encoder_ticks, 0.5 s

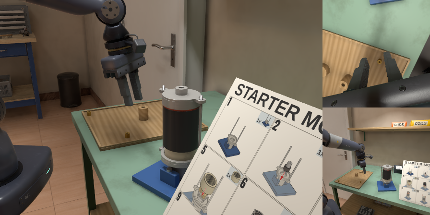R joints -13 9 97 -2 62 -138, 437 83 139, 20 1 -98, -46 -88 -11, 30. Torso joints 423. Camera 577 -656 394, -9 93 -35, 100 9 -1
1895,2152,3156,2025,2754,483,30,423

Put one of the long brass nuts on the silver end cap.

1834,2261,3187,2051,2739,603,30,423
